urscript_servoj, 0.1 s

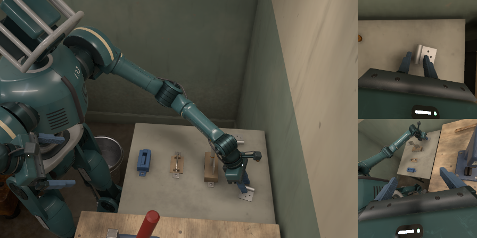R joints 33 65 23 139 -60 91 27, 283 -210 412, 38 69 -62, 72 -64 -28, 110. L joints 53 19 -51 57 -147 67 36, 665 213 19, 44 6 -90, 13 -99 0, 31. Torso joints 466. Base. Camera 789 -606 1170, -30 63 -72, 89 45 2
servoj([0.5778, 1.1341, 0.4016, 2.4344, -1.0417, 1.5832, 0.4656]) # right
rq_move(0) # right
servoj([0.9333, 0.3382, -0.8929, 0.9883, -2.5586, 1.1734, 0.6340]) # left
rq_move(183) # left
set_torso([0.466])
set_base([0.000, 0.000, 0.0000])

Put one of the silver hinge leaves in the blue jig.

servoj([0.9337, 0.3378, -0.8927, 0.9874, -2.5589, 1.1732, 0.6337]) # left
rq_move(255) # left
set_base([0.000, 0.000, 0.0001])
